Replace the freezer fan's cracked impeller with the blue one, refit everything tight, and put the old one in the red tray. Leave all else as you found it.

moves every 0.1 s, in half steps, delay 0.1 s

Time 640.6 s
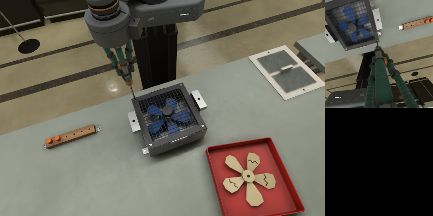C559 R468610348501600500451500413030e459505397

R501498499500382500500
R500500500500382500500
R500504500499380501500
R500506500499396501500
R500506500500478500500
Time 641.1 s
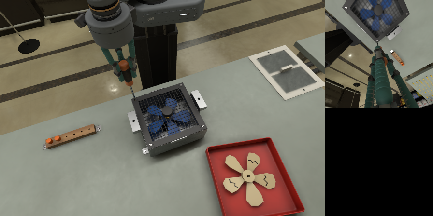C559 R468610348500600500552500414030e459505397

R500506500500568500500
R500506500501612499500e496506499
R499504501501618499500
R499504501499620499500
R499504501500622500500
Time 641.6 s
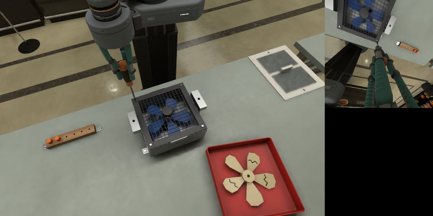C559 R468611348500600499469500405030e458505397

R500504500501620499500
R500504500501620499500
R501504501500622500500
R501504501500622500500
R500504500500620500500
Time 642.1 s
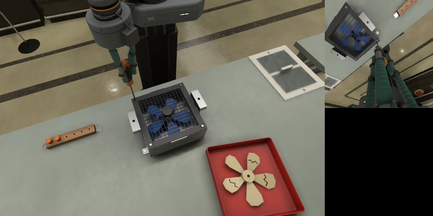C559 R468611348499600500401499485030e459505397

R500504500500620497500
R500504500499620499500e496504502
R500504500500622500500
R500504500499620499500
R500504500499620499500
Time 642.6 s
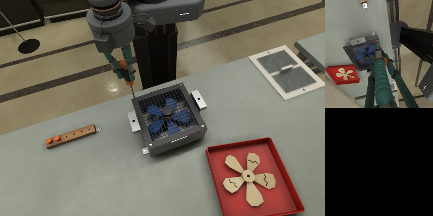C559 R468611349500600500441500581030e459505397

R501504499500622500500
R500504497500622500500
R499504499500620500500
R499504499500620500500
R499504499500620500500
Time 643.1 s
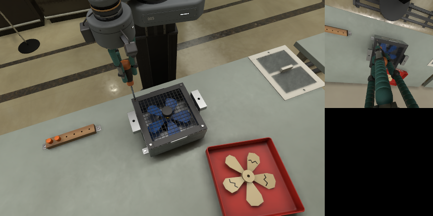C559 R468611348500600500555500584030e459504397

R499504499500622500500
R500504500500622500500e499504499
R500504500500612500500
R499504499500572500500
R499504499
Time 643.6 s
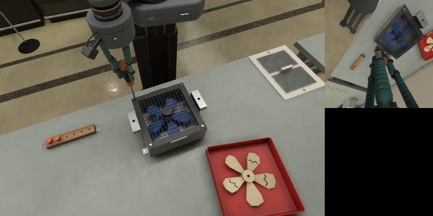C559 R468611348500600500599500514030e459505397

hold
hold
R500500500
R500496500500494500500
R500496500500456500500
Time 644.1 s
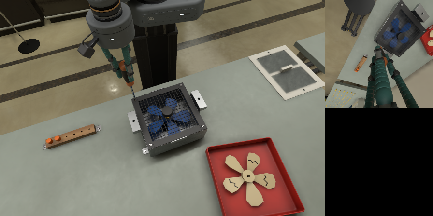C559 R468610348500600500599500514030e459504397

R500498500500414500500
R501500501500394500500
R500500500500390500500
R499500501500390500500
R499498501500390500500
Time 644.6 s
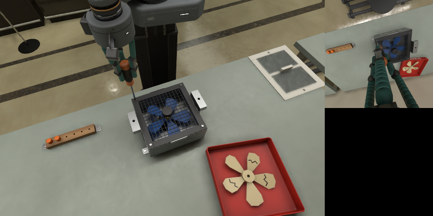C559 R468610348500600500549500587030e459504397

R500498500500388500500
R500500500500388500500
R500500500500390500500
R499500501500390500500
R499500501500390500500
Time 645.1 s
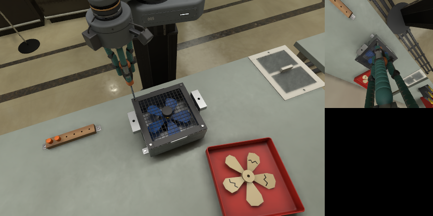C559 R468610348500600500451500587030e459504397

R499500501500388500500
R500500500500388500500
R500500500500390500500
R500500500500390500500
R500500500500390500500e496506502
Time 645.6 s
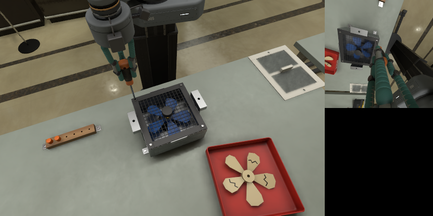C559 R468610349500600500400500503030e459504398

R499502499500390500500
R500506500500404500500
R500506500500482500500
R501506499500566500500
R500506500501608499500
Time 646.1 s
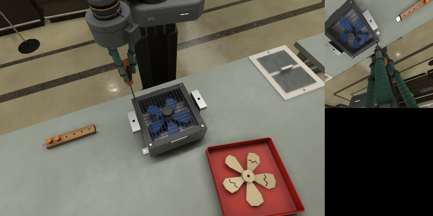C559 R468611348500600500406500467030e459505397

R500504500501616499500
R501504501500618500500
R501504501500618500500
R500504500500618500500e497504500
R500504500501618499500
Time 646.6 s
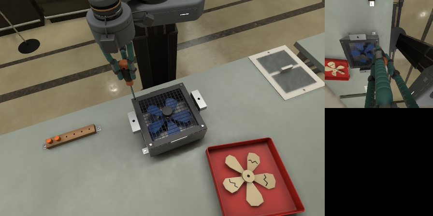C559 R468611348499600500425500567030e459505397

R500504500499618499500
R500504500500610500500
R501504499500572500500
hold
hold
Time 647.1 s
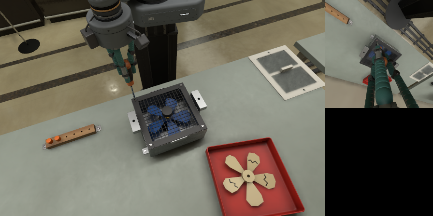C559 R468611348500600500490500599030e459505397

hold
R500504500500546500500
R501504499500590500500
R501504499500608500500
R499504499500602500500
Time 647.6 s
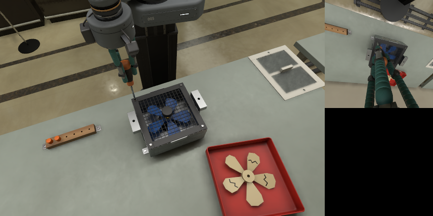C559 R469611348500600500540500592030e460505397

R499504499500566500500
hold
R500504500500506500500
hold
R500504500500506500500
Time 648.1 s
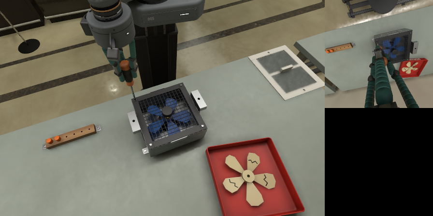C559 R469611348500600500564500577030e460504397

R500504500500532500500
R500504500500562500500
R500504500500576500500e496504502
R499504499500574500500
R497504500500548500500
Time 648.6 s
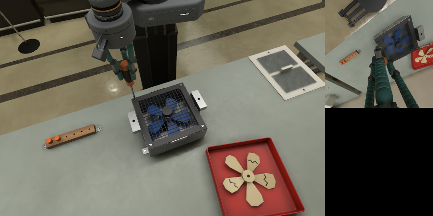C559 R469611348499600500592500538030e459505397

R499504499500522500500
R500504500
R500504500500504500500
hold
hold
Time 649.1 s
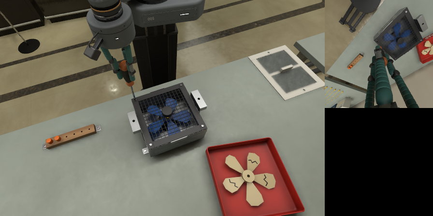C559 R468611348500600500595500531030e459505397

R500500500
R500496500500496500500
R500496500500458500500
R499498501500414500500
R499500501500392500500
R500500500500390500500
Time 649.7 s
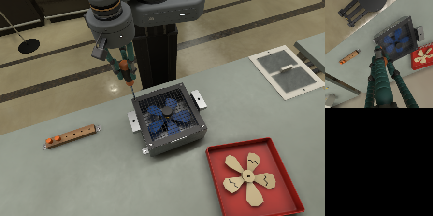C559 R468610348500600500575500567030e459505397

R500500500500390500500
R500500500500390500500
R500498500500390500500
R500498500500388500500
R500500500500388500500
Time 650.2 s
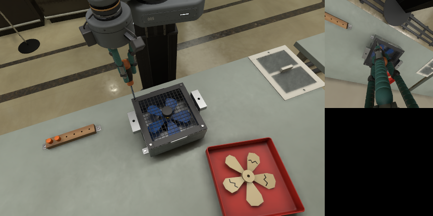C559 R468610348500600500482500598030e459505397

R499500501500390500500
R499500501500390500500
R500500500500388500500
R500500500500388500500
R500500500500390500500
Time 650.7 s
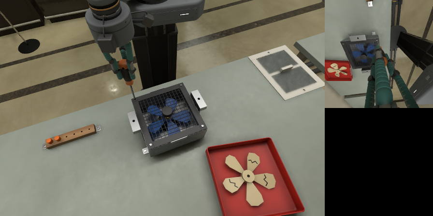C559 R468610348500600500406500535030e459505397

R500500500500390500500
R500500500500390500500
R500504500500388500500
R500506500500402500500
R500506500500474500500e496506502
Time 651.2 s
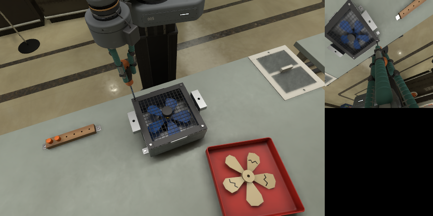C559 R468610348500600500421500439030e459505397

R500506500500552500500
R500506500500588500500
R500506500501596499500
R500504500501598499500
R500504500500600500500
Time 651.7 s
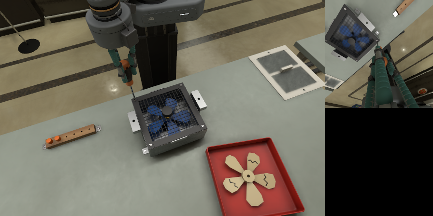C559 R468611348500600500401500485030e459505397

R501504501500600500500
R500504500500596500500
R500504500500564500500
hold
hold
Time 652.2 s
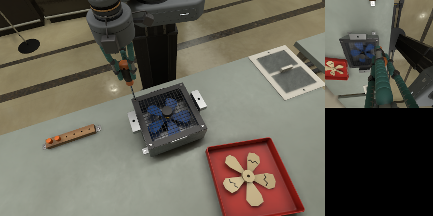C559 R468611348499600500413500550030e459505397

hold
R500502500
R499498499
R498480496500510500500
R500458489499512499500
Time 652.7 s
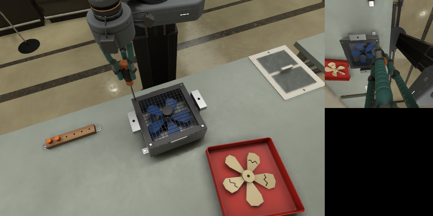C559 R468611348500600500414500551031e459505397

R502436463499516499500
R504426438499516499500
R505464416501518501500
R506490398501520501500
R504500415500518500500e510528432
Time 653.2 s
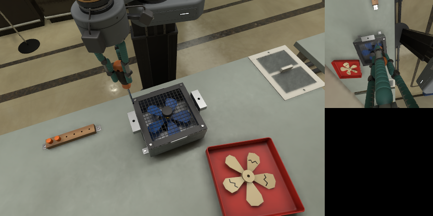C559 R469599330501600501423500564031e462507386

R502500449499512501500
R500498480
hold
hold
R500500500
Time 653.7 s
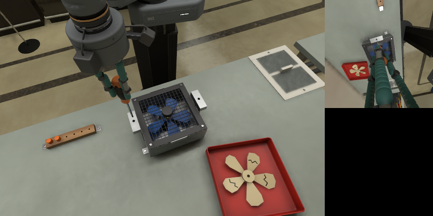C559 R470599323500600500427500568030e462510380

hold
R499498501499498499500
R500500500
hold
hold
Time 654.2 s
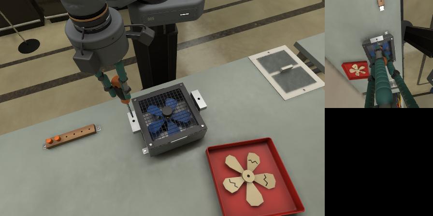C559 R469599323501600500426501568030e462510380

hold
R500506500501498501500
R501512499501496501500
R501520499501496501500
R503526500500496500500
R501526501
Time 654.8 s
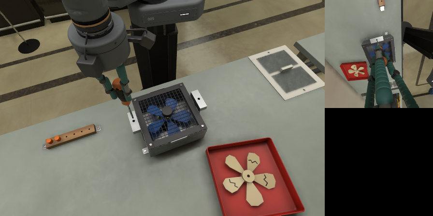C559 R470603323500600501425499566030e463511378

R500522500
R500516500
R500512500
R500508500500500500500
hold
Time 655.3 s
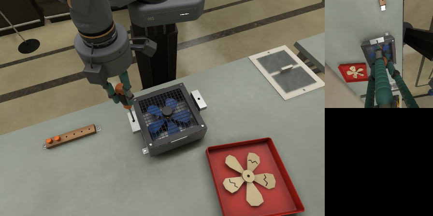C559 R470606323500600500424500565031e463512378

hold
R500508500500452500500
R500508500500404500500
R499508499500384500500
R499506499501382501500
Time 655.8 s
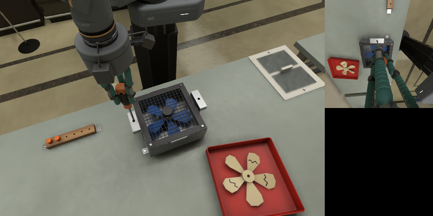C559 R470607323500600499403500526030e463512378

R500500500501382501500
R501498501500392500500
R500498500500432500500
hold
R500498500500496500500
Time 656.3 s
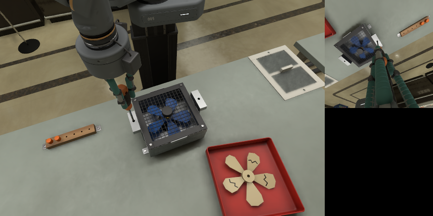C559 R470608323500600500417500445030e463512378

R500498500
hold
R500502500
R500506500
R500512500
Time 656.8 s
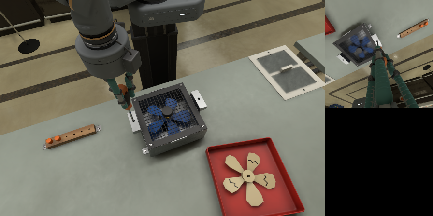C559 R470608323500600500417500444030e463512378

R500514500
R500514500
hold
R500502500
hold
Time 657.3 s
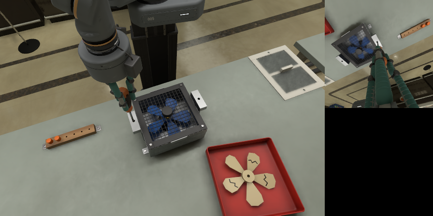C559 R470611323500600500417500444030e463513377

hold
R500506500500512500500e497506500
R500514500500530500500
R500524500500554500500
R500534500500576500500
R500542500500592500500
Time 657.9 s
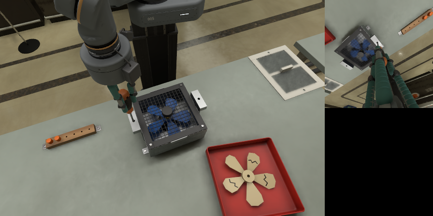C559 R470615323500600500404500471030e463515375

R500544500500600500500
R501544501500598500500e500520486
R501542501500588500500
R499536501499568499500
R500530500499546499500
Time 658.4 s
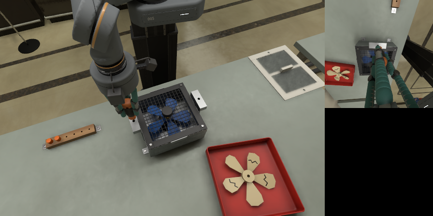C559 R470626323500600500415499552030e463519371

R500520500500524500500
R500510500
hold
hold
R500500500
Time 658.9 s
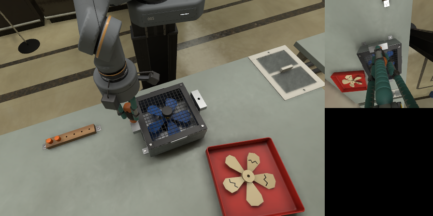C559 R470630323500600500424500565030e463520369

hold
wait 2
R500500500500500500540
R500500500500500500540
R500500500500500500540
R500500500500500500540
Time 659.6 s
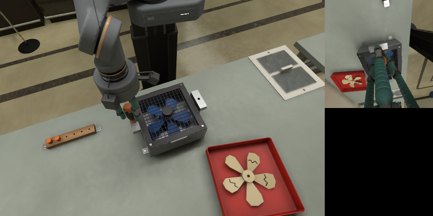C559 R470630323500600500424500565045e463521369

R500500500500500500535
hold
hold
hold
hold
